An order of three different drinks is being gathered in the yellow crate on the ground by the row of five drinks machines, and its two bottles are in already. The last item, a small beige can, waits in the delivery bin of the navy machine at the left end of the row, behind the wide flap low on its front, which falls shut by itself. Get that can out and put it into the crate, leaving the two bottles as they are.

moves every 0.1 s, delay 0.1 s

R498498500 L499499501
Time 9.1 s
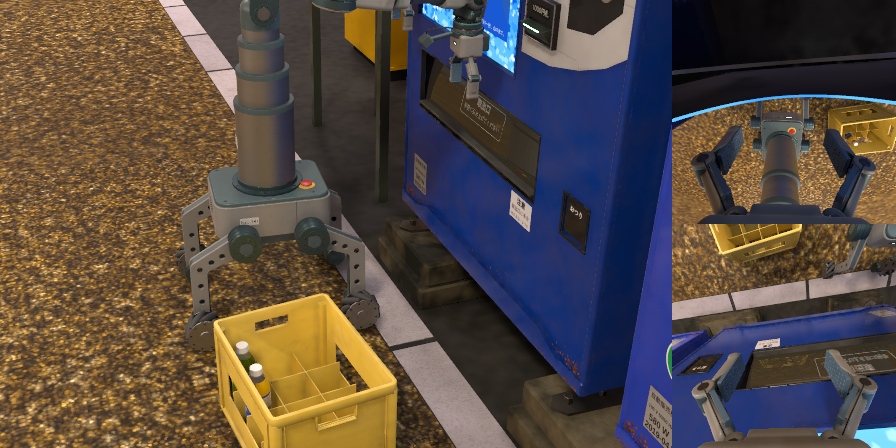C529 R568683732500600499479501598096e497614698 L542683856500600500523500403096e519637931

B496498495
B486494483
B472490467
B459485453
B450482443
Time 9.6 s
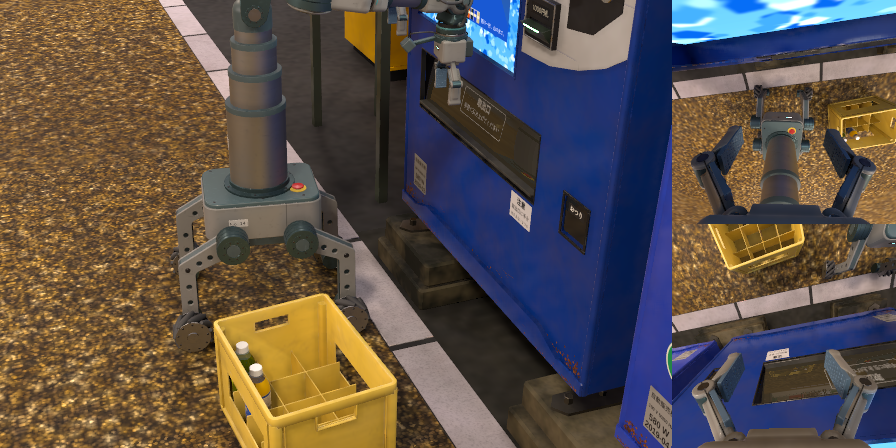C529 R554683720499600499486501599096e484614692 L536684845500600500516500401096e518637924

B446481438
B446482437
B450483441
B458486451
B470490464
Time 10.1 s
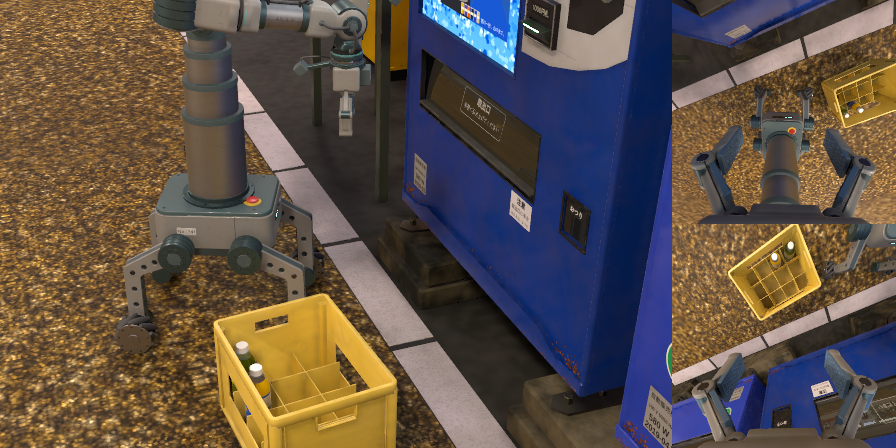C529 R498683683500600500508500600096e425614673 L509683809501600501493501400096e510637891

B483495480
hold
hold
hold
hold
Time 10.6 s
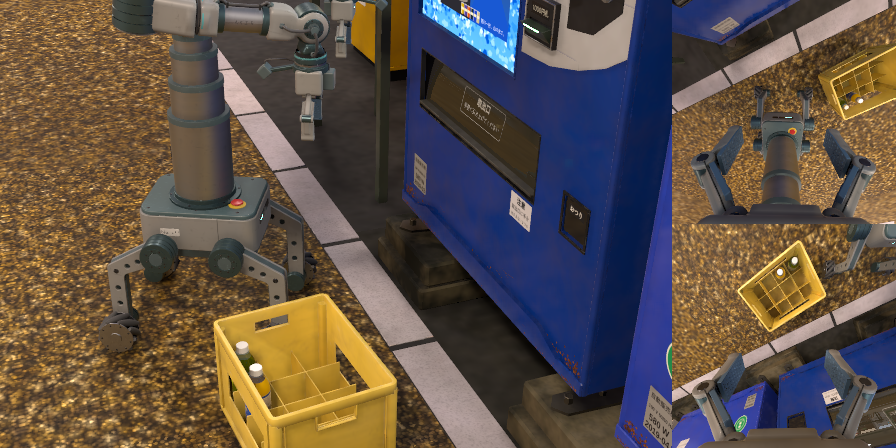C529 R485683679499600499513501599096e406615671 L503683804500600500488500401096e506637884

hold
L498498498
hold
hold
hold
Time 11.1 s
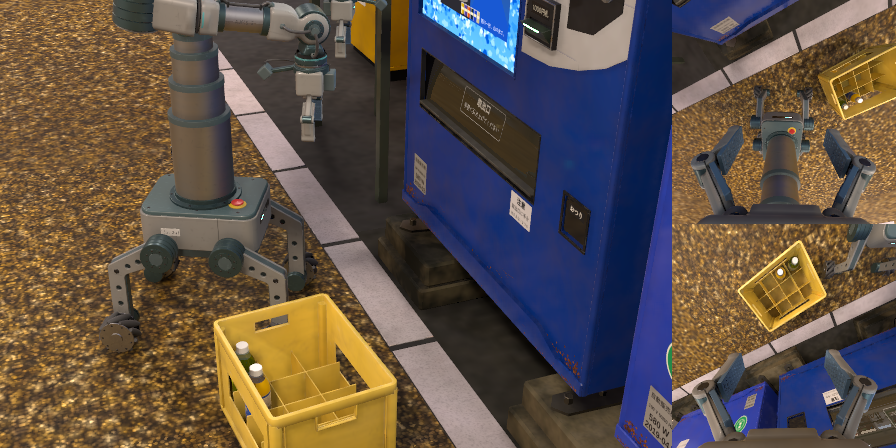C529 R485683678499600500513500599096e407615670 L503683803500600501488501401096e507637882

hold
L499499501
L496500498498498502500
L490500495496495506500
L484501491494492509500e498506499
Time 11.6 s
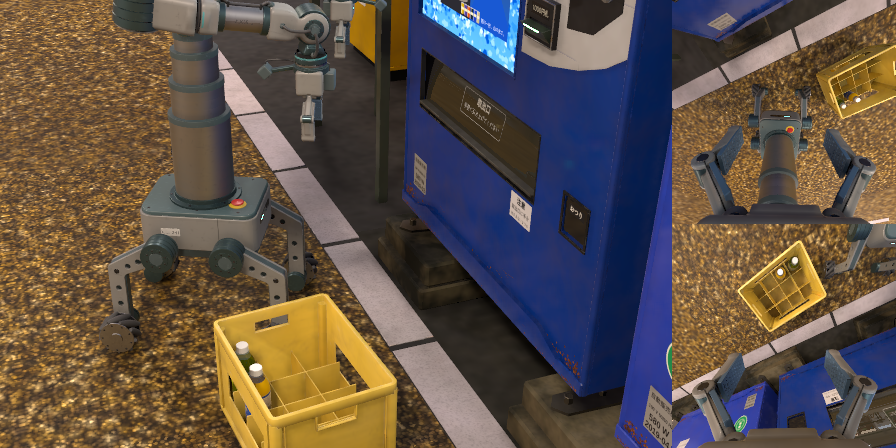C529 R485683678499600499513501599096e407615670 L501683803498600499490498400096e506637883

L479501486492489513500e498507500
L473499481490485518500e496512501
L469495477488481523500e494516502
L466489474488478528500e492518503
L465482470488474534500e490521504
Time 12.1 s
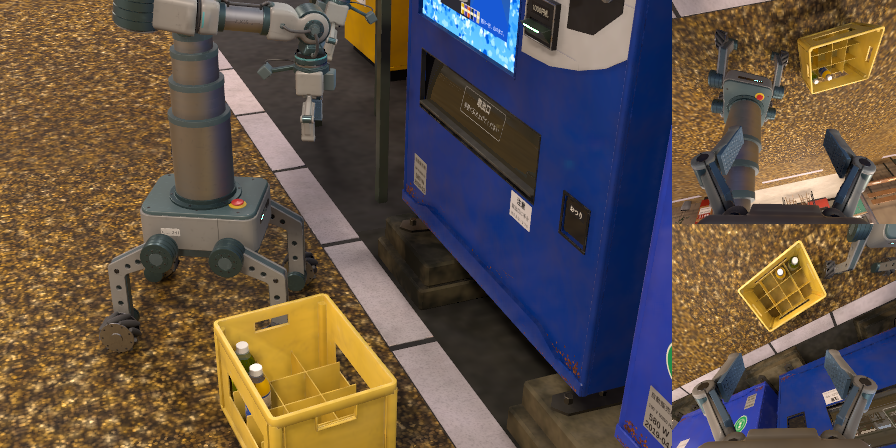C529 R485683678499600499513501599096e407615670 L490684794473594480516484403096e504643884

L468473467489470540500e488523504
L475464466491467545500e486526505
L486456466493465551500e484527506
L500450468495464557500e482528507
L517448471496464562500e481527507
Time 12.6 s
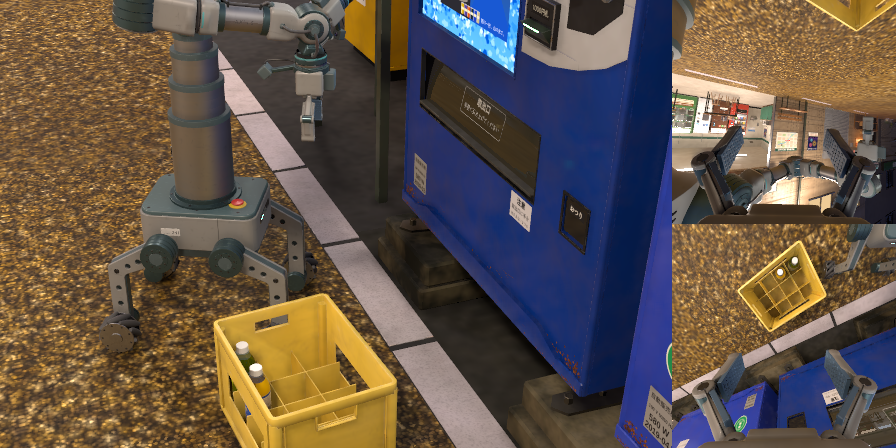C529 R485683678499600500513501599096e407615670 L476666774438544435576514437096e498655887

L533453476498466564500e481525506
L546461480498469562500e483521502
L552471482498471556500
L552480482499474550500
L551486483498476546500
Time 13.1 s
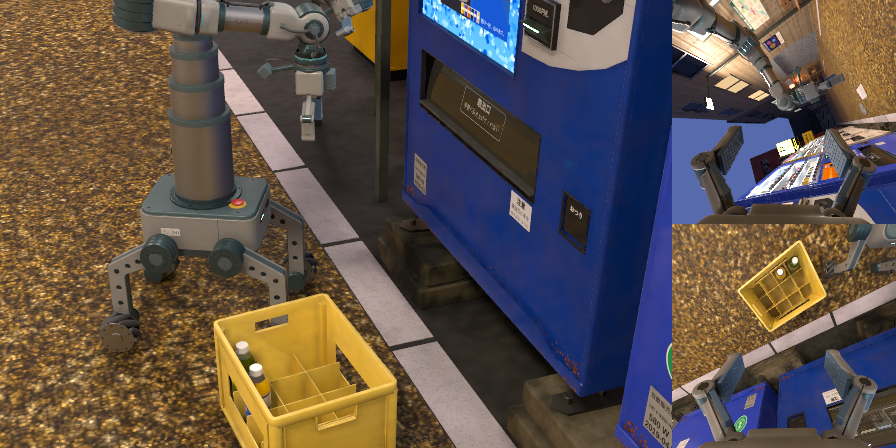C529 R485683678499600499513501599096e407615670 L497645761474486404540588476096e490665889

L549491487496476543500
L548496493495476541500
L547500498493477541500e503501488
L545505503492477539500e504499488
L542509508490477538500e503499487
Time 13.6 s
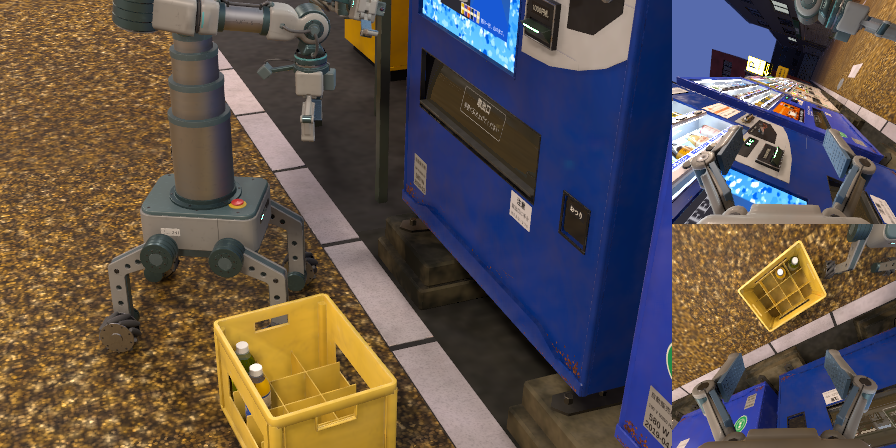C529 R485683678499600499513501599096e407615670 L524643756531479407474592471096e490667884

L538513513488477536500e502499487
L533516518487476533500e503499487
L528518520487476530500e503498487
L523519523486477528500e502498487
L518519525486477525500e502499488
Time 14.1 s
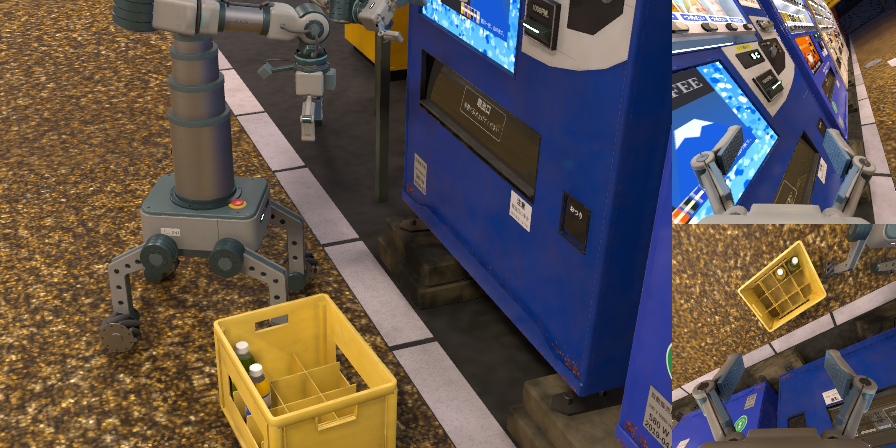C529 R485683678499600499513501599096e407615670 L543652764575494434446554435096e491666879

L513519525487477521500e502499488
L509517525488478518500e502498488
L505516525489480516500e502498490
L502514524490481513500e502499490
L500511522491483511500e502499490
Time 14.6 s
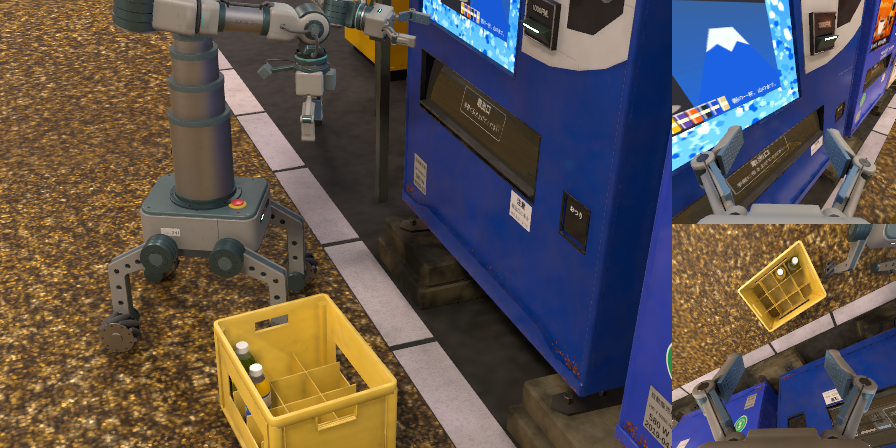C529 R485683678499600499513501599096e407615670 L549663777593513467465518408096e492666875

L499509519492485508500e501498491
L497508516493487506500e501498492
L497506514495489505500e501499493
L498504511497492504500e501500494
L498501507498495502500e500499495
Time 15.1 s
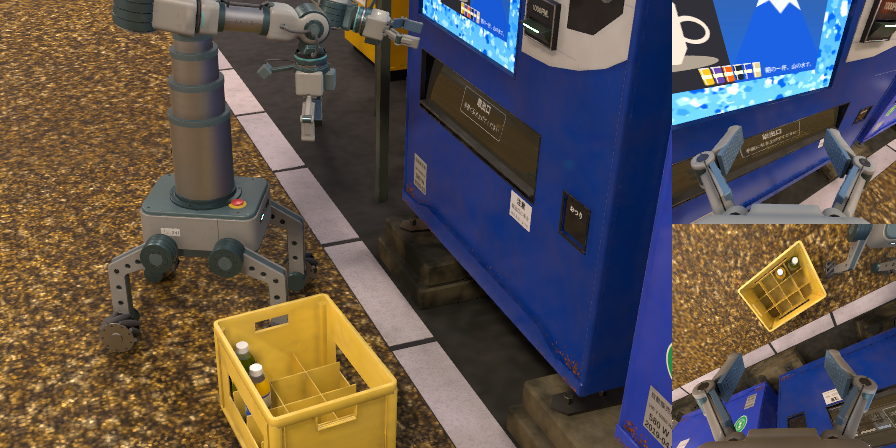C529 R485683678499600499513501599096e407615670 L548669786597523488487502401096e492665872

L498500503499497501500e500499496
hold
hold
hold
hold
hold
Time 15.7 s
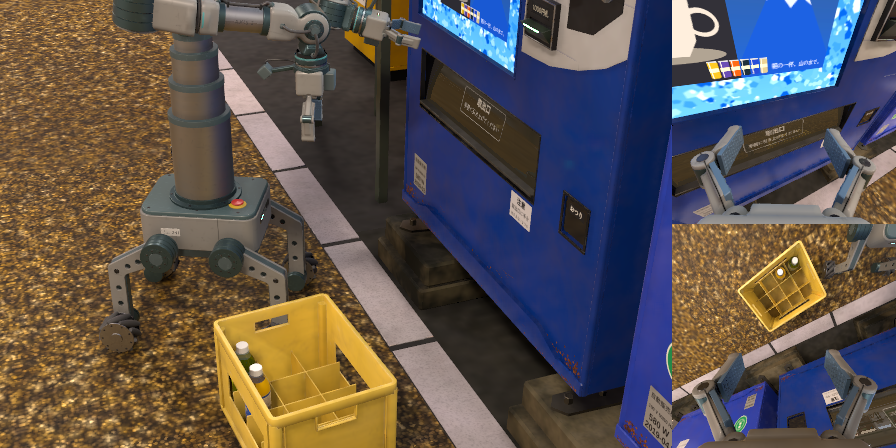C529 R485683678499600500513501599096e407615670 L548669787597524491491500400096e492665871

L499497502
L498496502
hold
hold
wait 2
R503500500500499498500
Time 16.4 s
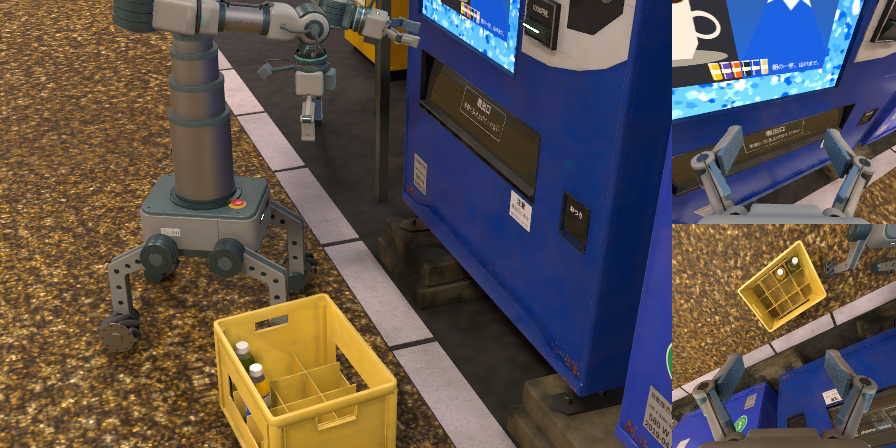C529 R485683678499600499513501599096e407615670 L548669787597524491491500400096e492665871

R511504498500496494500
R520509497500493489500e502515501
R530513496499490484500e502517501
R541514495498486480500e506523502
R550514495495482476500e509529504
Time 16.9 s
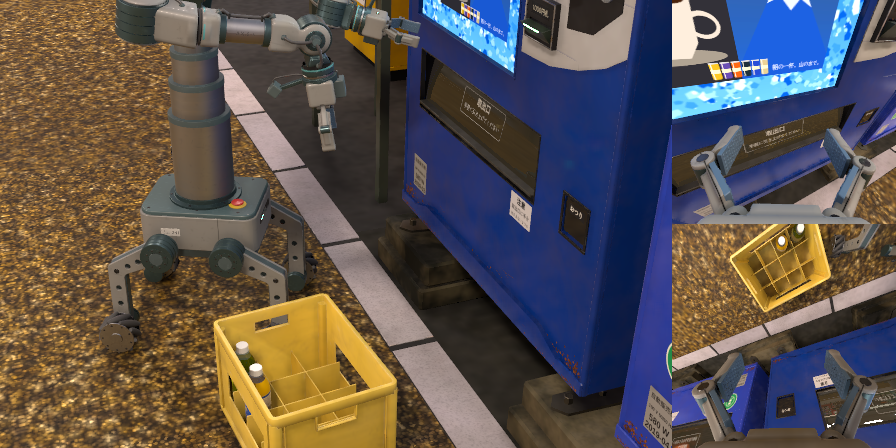C529 R496688676518598500500500600096e407620671 L548669787597524491491500400096e493665871

R557512497491479473500e511531506
R561509501488477471500e515531507 L499499501
R566504507484475468500e519532509
R567498514480473467500e522532511
R566490523476473467500e526530513
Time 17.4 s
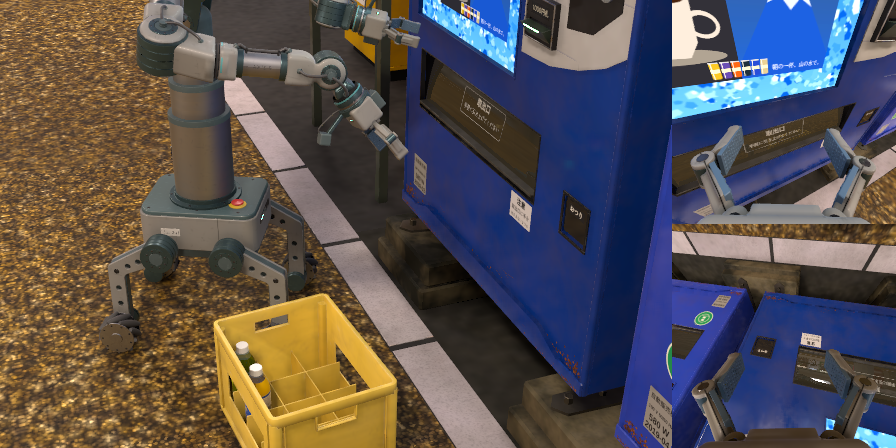C529 R530694676564577500465530589096e415636674 L548669787597524491491500400096e492665871

R562484532473473467500e529527515
R556478540472474467500e531524516
R548474546472476468500
R539473551473478469500
R531472552475481472500
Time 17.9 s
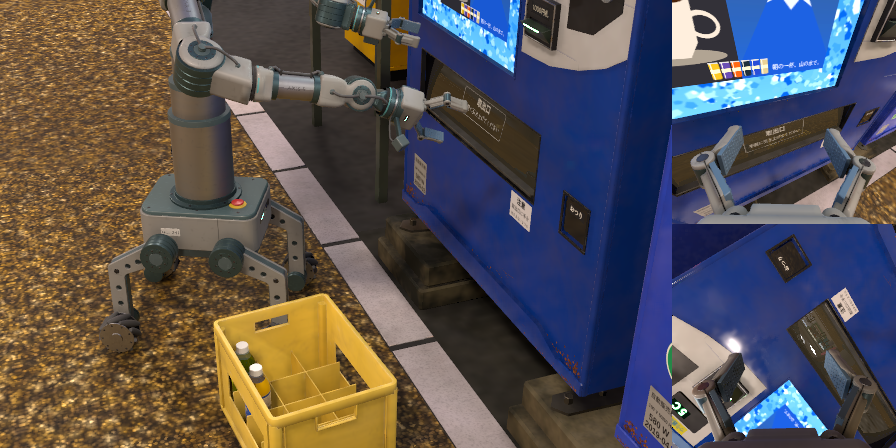C529 R561685695594531513466586539096e430649682 L548669787597524491491500400096e492665871

R522474549479484475500
R515478541483487479500
R509483532487490484500e518501509
R504488522492494490500e513498505
R501493511496497495500e507499503
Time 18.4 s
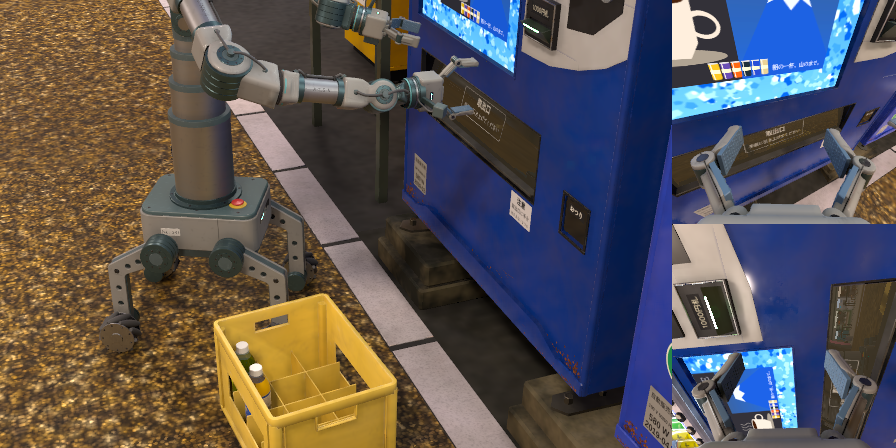C529 R571674717595502532497600502096e442654689 L548669787597524491491500400096e492665871

Re504500501
hold
hold
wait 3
R498497502
R497496502
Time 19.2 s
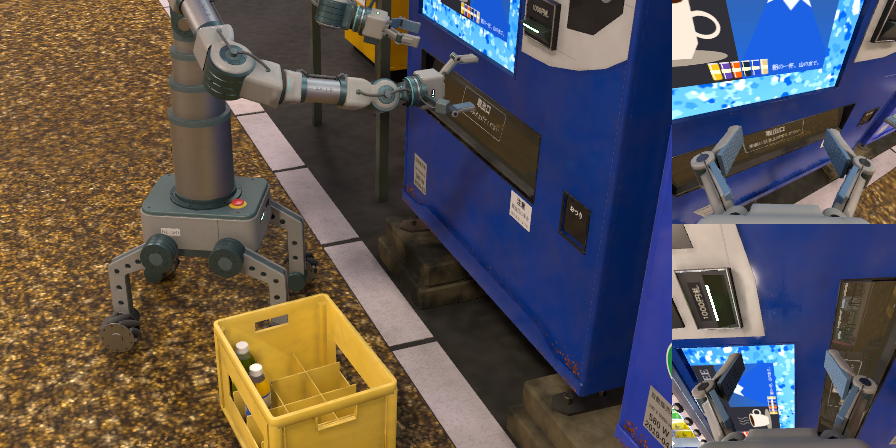C529 R571674718594500533500600500096e443654689 L548669787597524491491500400096e493665871

hold
hold
hold
R499499501 L499499501
R499502501 L499502501e494510498
R499507502e502510502 L499507501e488523496
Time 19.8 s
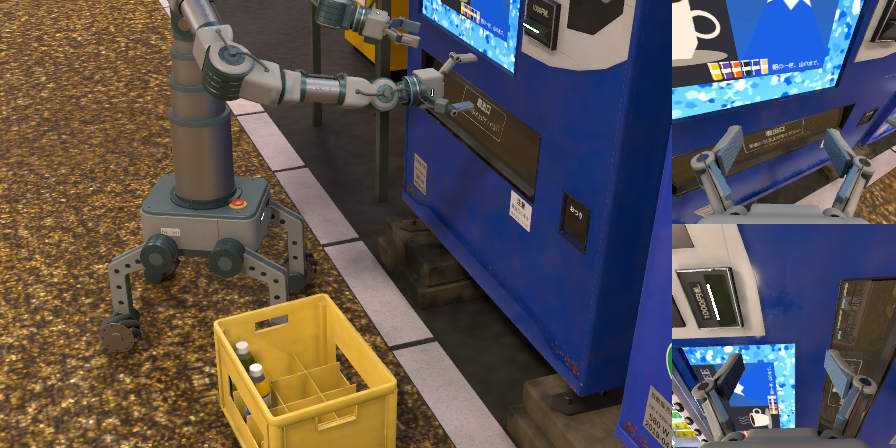C529 R571674718594500533500600500096e443654689 L548669787597524491491500400096e493665871

R499512502e501518502 L499512501e487530495
R499515501e501522501 L499516501e488534494
R499519501e501525501 L499519500499500500500e487537494
R499523501500500500500e501526502 L499522500e486538493
R499524501e502527502 L499524501500500500500e486537494
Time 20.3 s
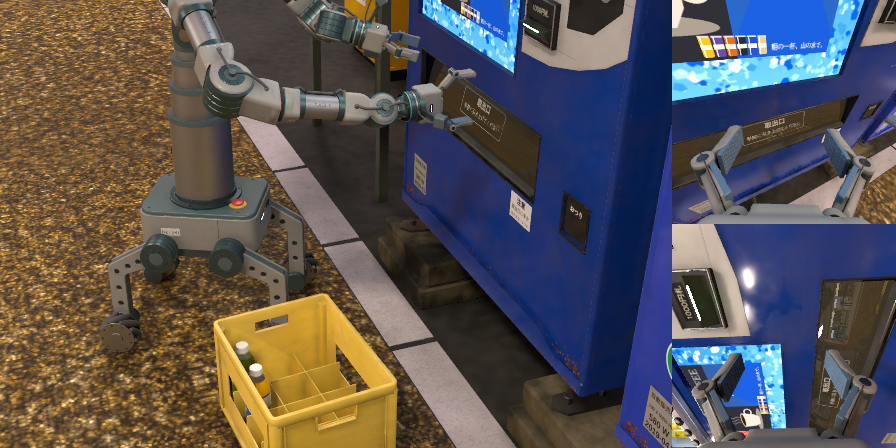C529 R571684718594501533499600500096e442664689 L548679787596525491491500400096e486682869

R499523501e502526501 L499523501e489535494
R499522501500500500500e502526500 L499522501e491533494
R499520501e501525500 L499520501e492531494
R498518501e501523499 L499518501e494529495
R499517501500500500500e502523499 L499518501e494528494
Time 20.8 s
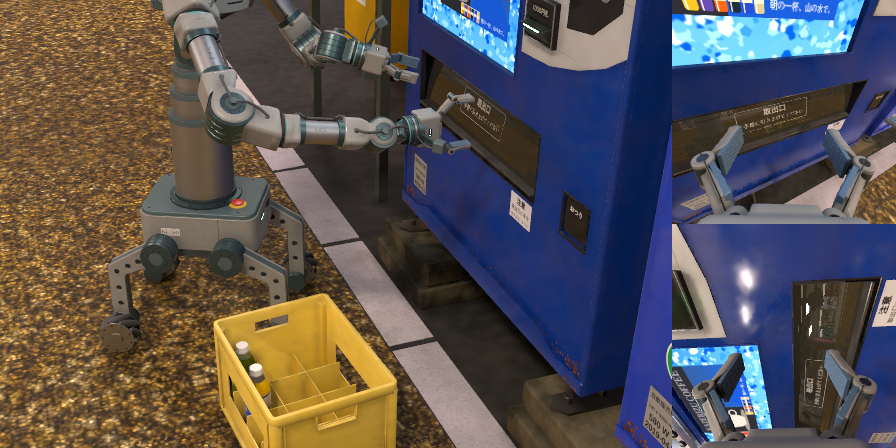C529 R571697718594501533499600500096e442679689 L548692787596526491490500400096e479701866

R499518501e502523499 L499518501500500500500e494528494
R499519502e502524499 L499520501e493529494
R499518501e502523499 L500519501e494529494
R499519501500500500500e502524499 L499519501e494528494
R499518500e502523499 L499518501e494527493
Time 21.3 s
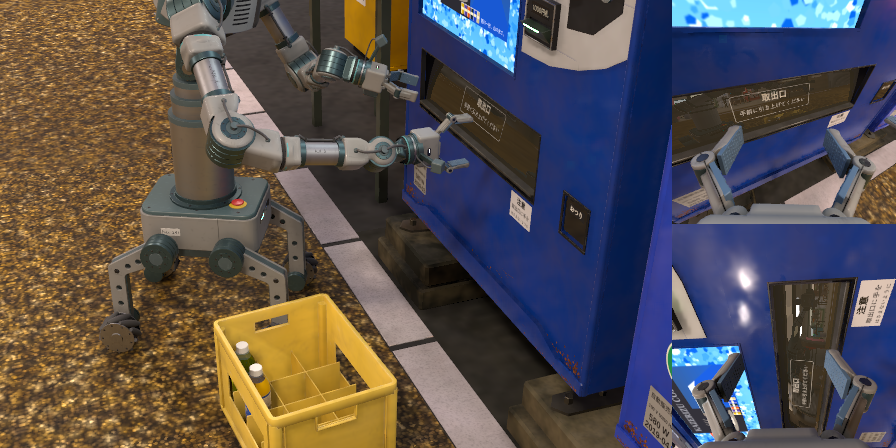C529 R571709719594501533498600500096e442691688 L548704787596526491490500400096e476717864

R499520500e502524499 L499519501e493528493
R499517501e502524499 L499519500e494528493
R499518501e502524499 L499519501e493528493
R499518501e502524499 L499519501e492527493
R499519501e502524499 L499519501e492527492
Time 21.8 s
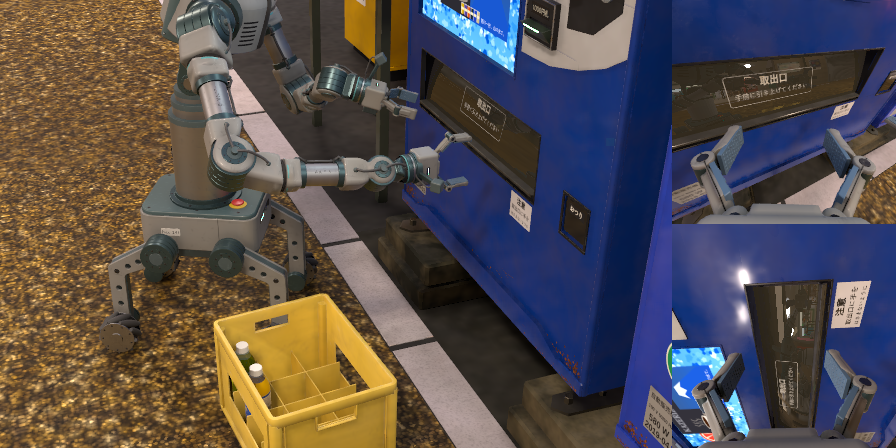C529 R571720718594502533498600500096e442704687 L548715787596526491490500400096e472733861

R499518501e502523499 L500518501e493527492
R499518501500500500500e502524499 L500518501e492526492
R499516500e502523499 L499517501e492525491
R499517501e502523499 L499517501e490525491
R499517501e502523499 L499517501e489525490
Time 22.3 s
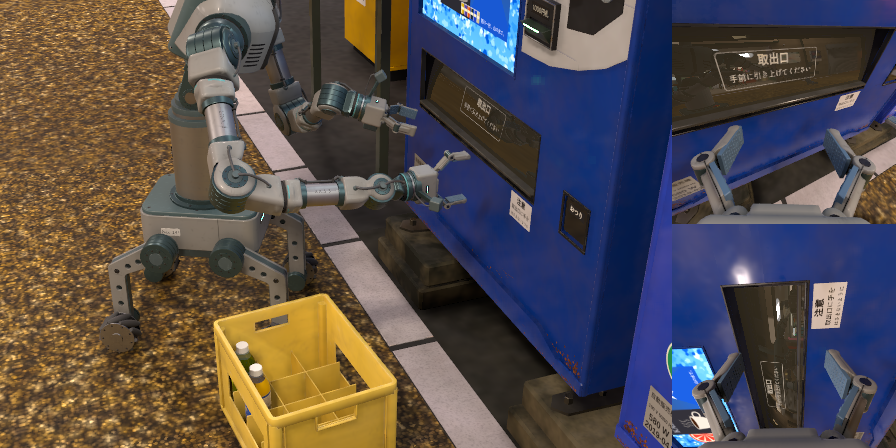C529 R571730718594502533498600500096e441717686 L548725787596526491490501400096e467748857

R499516501500500499500e502523499 L500517501e488525489
R500514500e502523499 L500516500499500499500e488524488
R500511501e502521498 L499512500e488523487
R499506500500500499500e502517497 L499507501e489519486
R499502501e502512499 L500503501500500499500e488511487
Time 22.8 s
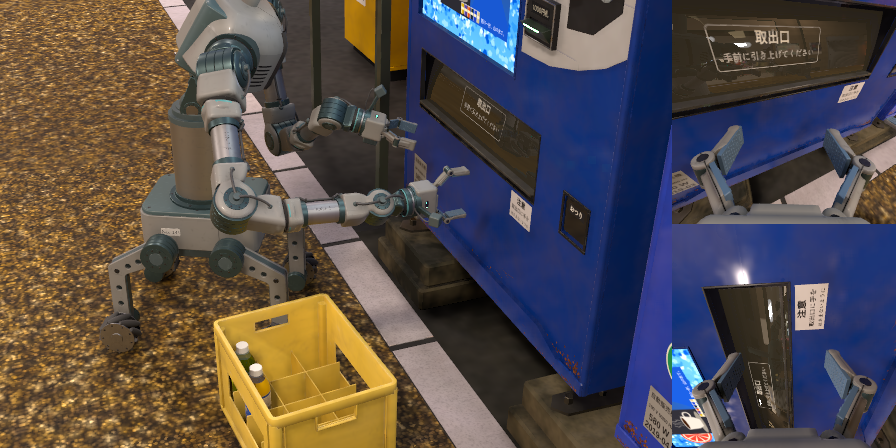C529 R571740719594501533499600500096e441729685 L548735787596526491490500400096e459761851

R500498501500500499500e502506501 L500499501e489503490
R499497501e502502502 Le493499495
Re502501502
hold
hold
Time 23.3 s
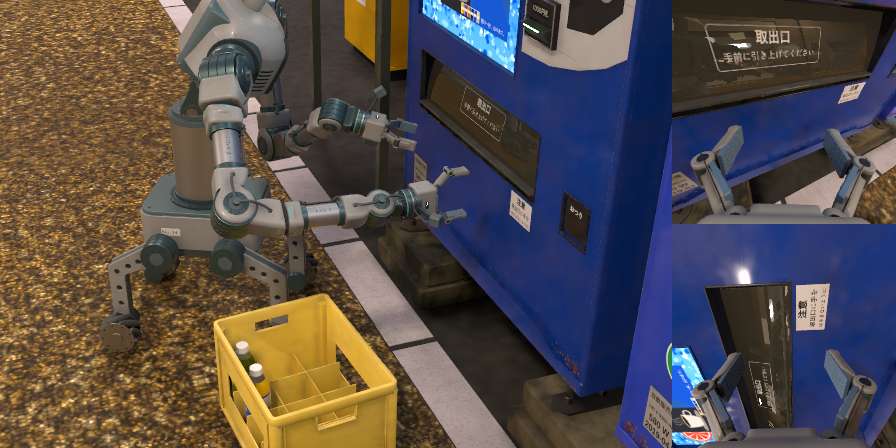C529 R571740718594500533500600500096e441731684 L548735787596525491490500400096e455764847

R506500502500500500460
R514499504500500500460
R524499508500500500460
R533499509499501500460
R537499510499501500460
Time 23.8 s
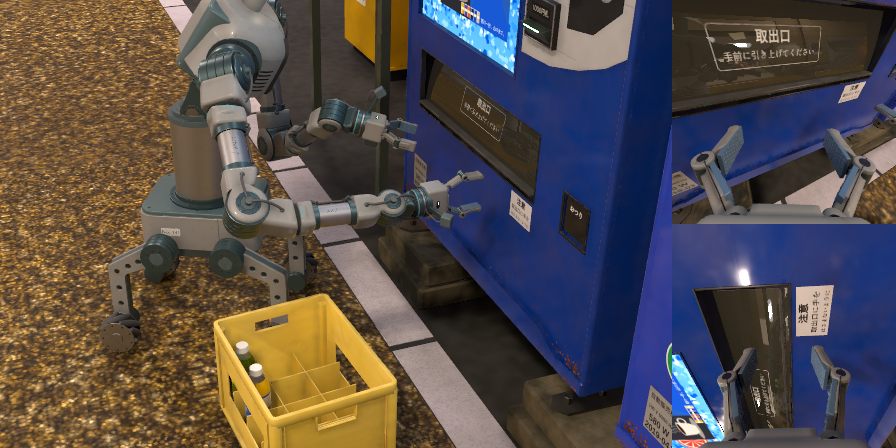C529 R577740720594500533500600500069e448732686 L548736787596525491490500400096e455764847

R536499510500500500476
R527499508
R517499505
R508498503
hold
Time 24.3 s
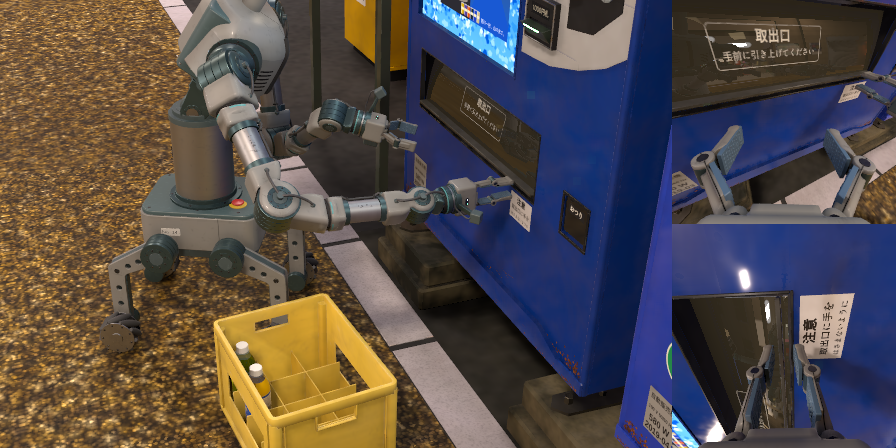C529 R594741724594500533500600500024e464732692 L548736787596525491490500400096e455764847

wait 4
R499499500
hold
hold
hold
R500497501
R501496501
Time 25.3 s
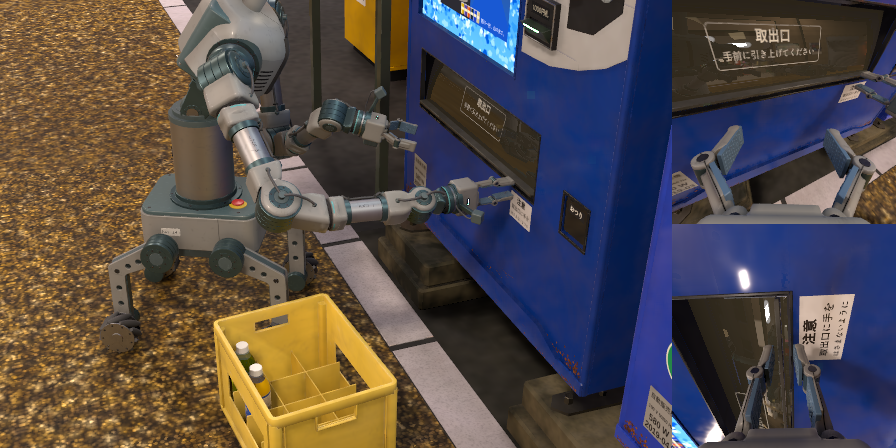C529 R595741724594500533500600500024e465732692 L548736787596525491490500400096e455764847

R502496501
R502496502
R502496502499501500500
R503497502
R504498503500500500500
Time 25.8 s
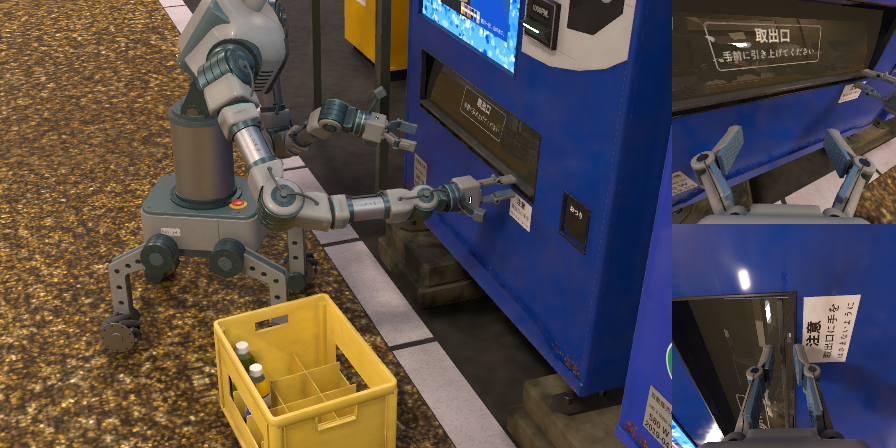C529 R596740724595500532500600500024e466731692 L548736787596525491490500400096e455764847

R504498503
R503498502
R503498502
R503498502
R504498502
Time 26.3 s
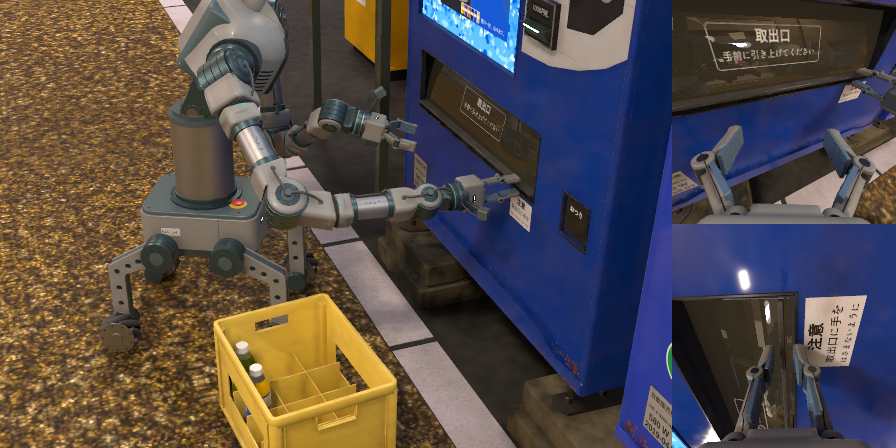C529 R598740725595500532500600500024e468731693 L548736787596525491490500400096e455764847

R499498501
hold
hold
hold
hold
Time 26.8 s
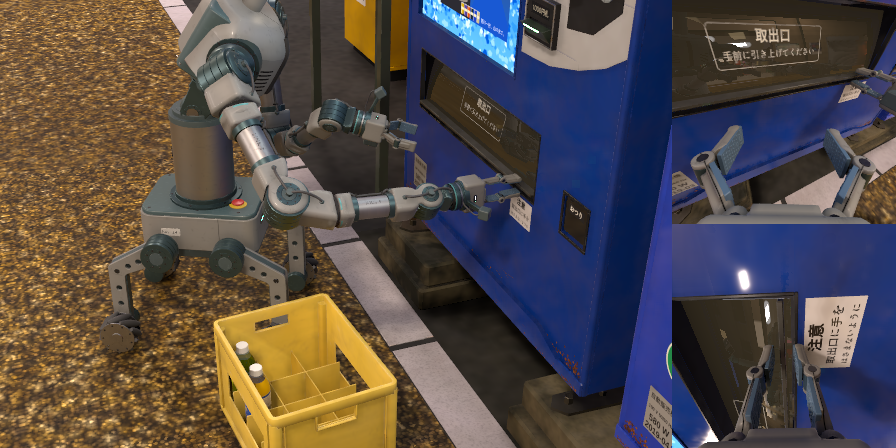C529 R599740725595500532500600500024e469731694 L548736787596525491490500400096e455764847

hold
R499498500500500500476
hold
hold
hold
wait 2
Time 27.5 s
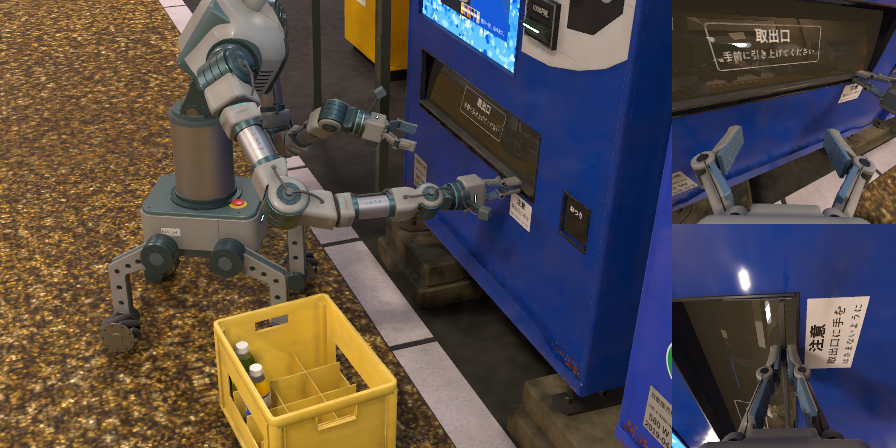C529 R599739725595500532500600500007e469731694 L548736787596525491490500400096e455764847

hold
hold
R495496500498500504500
R490493498497500508500
R484488497495499512500
R481485497494499515500
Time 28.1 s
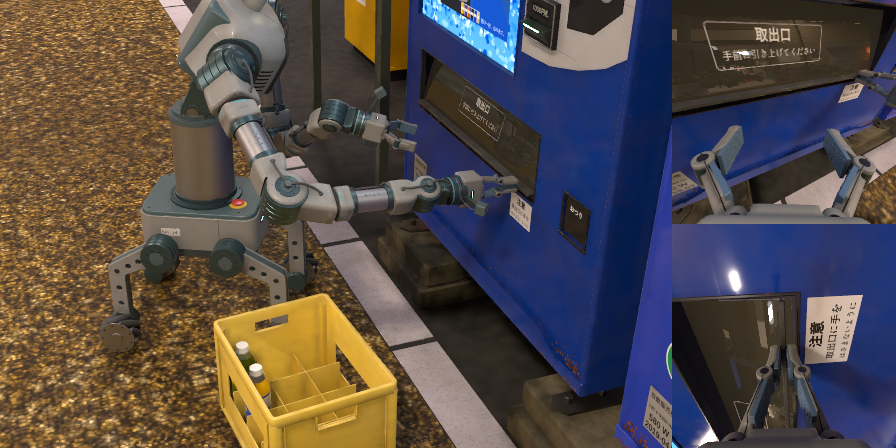C529 R596738724594509532491600497007e468725689 L548736787596525491490500400096e455764847

R481484497494499515500
R482484498495499514500e504441485
R484483498495499513500e504447492
R486483498495499513500e505450497
R487481498495499514500e503456500
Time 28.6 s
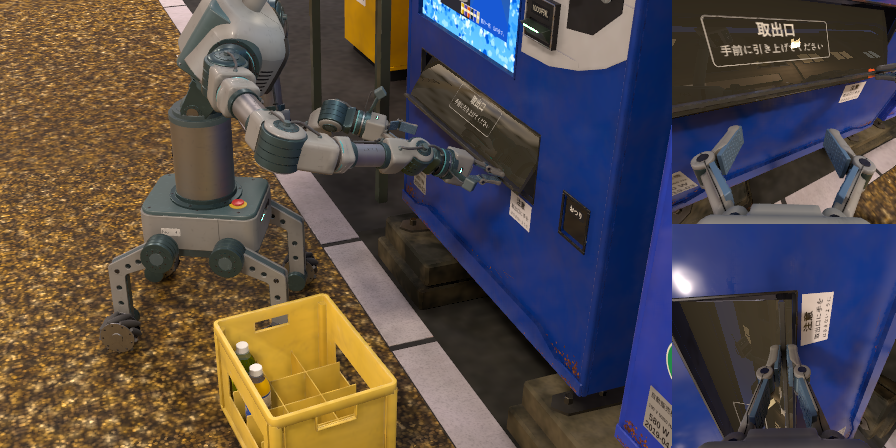C529 R587730721587540529462591487007e468689676 L548736787596525491490500400096e455764847

R487479498494499515500e503460503
R487477497493500516500e503463505
R489475497493500516500e506470507
R491474498493500516500e509479508
R493474498493500516500e512487509
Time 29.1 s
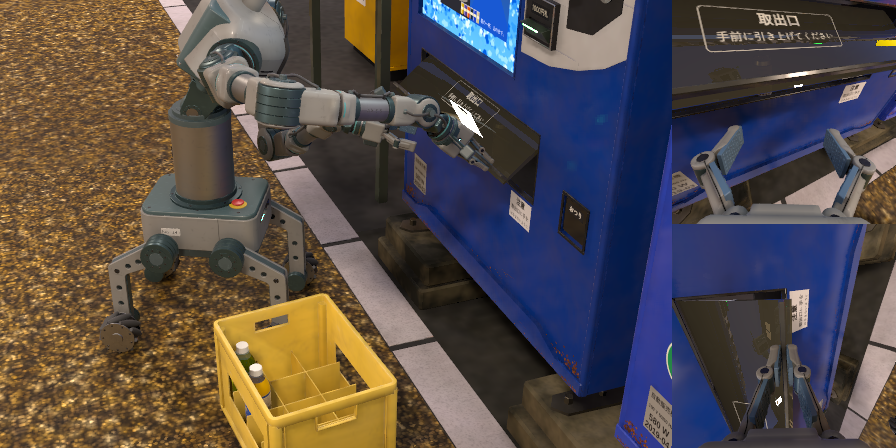C529 R579719718568569524435572478007e469666677 L548736787596525491490500400096e455764847

R494472499493500516500e516488511
R496472499492500515500
R498473500493500514500
R499478501494500511500
R500483501495500507500
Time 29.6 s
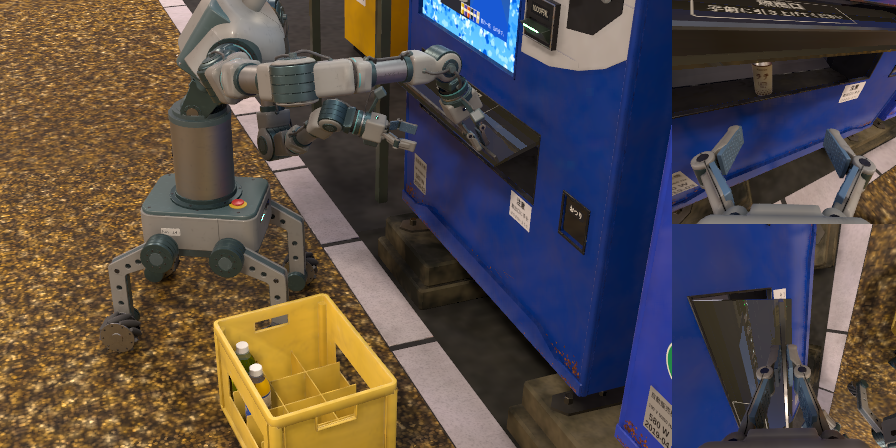C529 R576706718542589516415545472007e476658683 L548736787596525491490500400096e455764847

R501490501
hold
R501497501
hold
L502498501
L512497503500498499500
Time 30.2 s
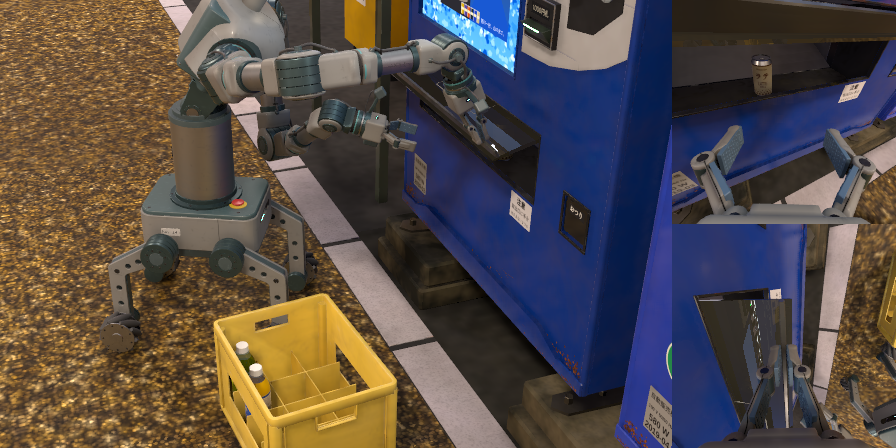C529 R576704718538591514413540471007e479655686 L548736787596525491490500400096e455764847

L523497505500496498500
L536496508500495498500
L545495510500494498500e533493493
L548494510500494497500e545490501
L548494510499493497500e547488503
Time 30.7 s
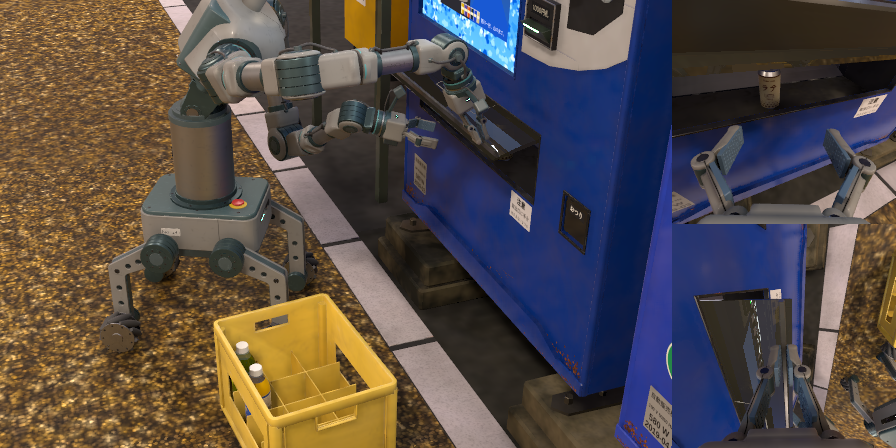C529 R576704718538591514413541471007e479655686 L563735790598522498498501400096e465761844

L548494510499493497500e540485498
L545494510500494497500e533485494
L536494508500495497500e525486494
L524497505500497498500
L510497503
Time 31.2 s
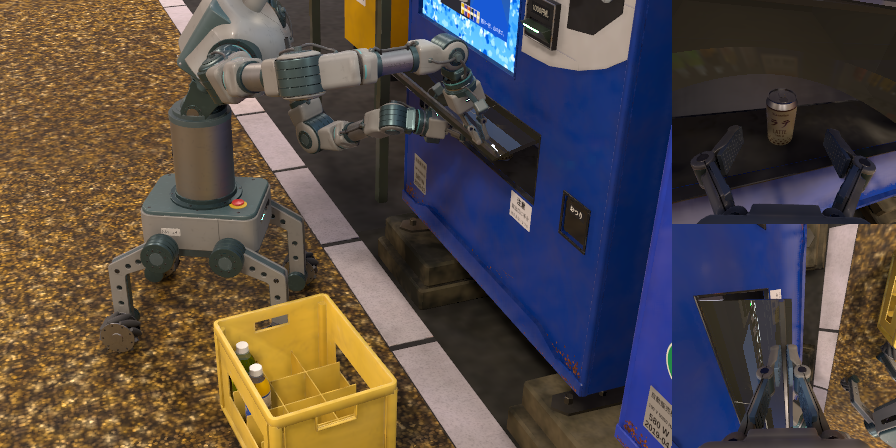C529 R576704718538591514413541471007e479655686 L588732795598516510510500401096e484754843

hold
hold
hold
L508503502500500502500
L517507503499500504500
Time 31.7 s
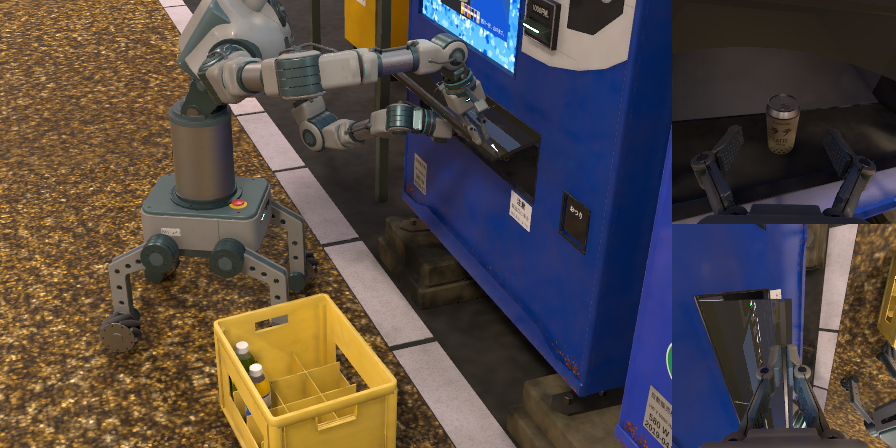C529 R576704718538591514413540471007e479655686 L591732795598516511511500401096e486753842

L523510504499500506500
L525512505499500507500
L523511505499500506500
L518508504500500505500
L509504502
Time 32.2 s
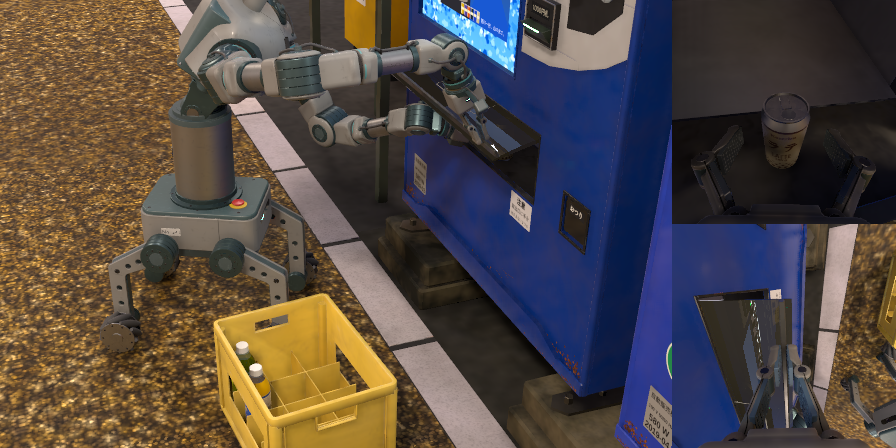C529 R576704718538591514413540471007e479655686 L602738797596525511511500401096e493748841

hold
hold
L499498501499500500460
L499498501499500500460
L499498501500500500460
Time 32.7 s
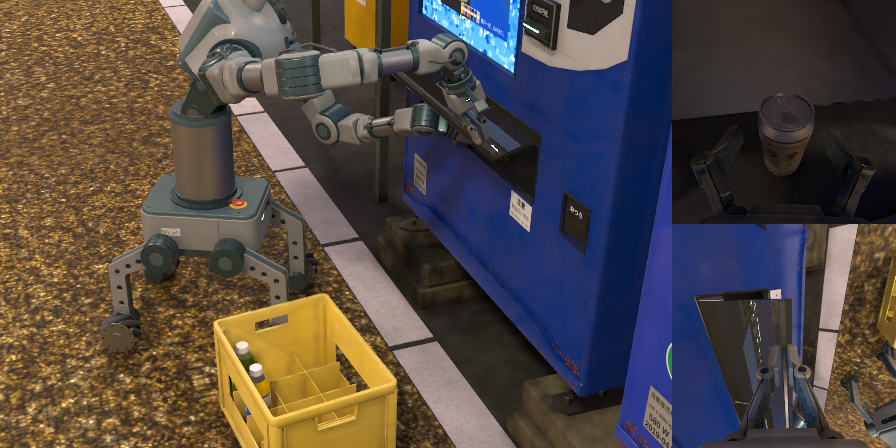C529 R576704718538591513413540471007e479655686 L606740798595528511511500401096e494747840

L499498501500500500460
L500498500500500500474
hold
L499498501
L499498501500500500493
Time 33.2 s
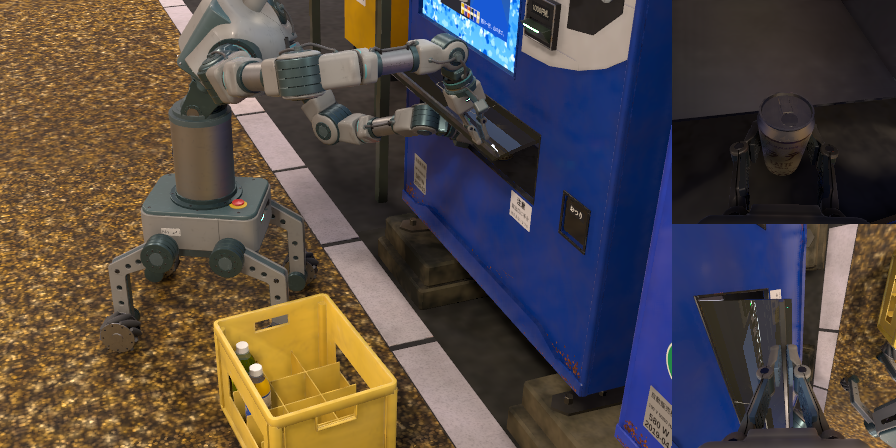C529 R576704718538591513413541471007e479655686 L606740797595528511511500401052e494747840

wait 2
L498493501500501497500
L495488501500501494500
L493482500500500491500
L491477500501500489500e500502506
L490476500501500488500
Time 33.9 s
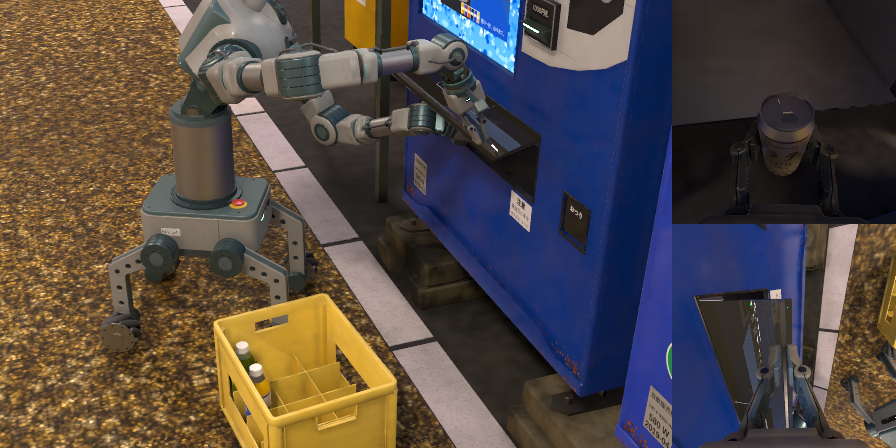C529 R576704718538591513413541471007e479655686 L605737797597523510511500401052e493749841

L489478500501500487500
L486480499501500487500
L484482499502500487500
L479485499502500486500
L474489498501500486500
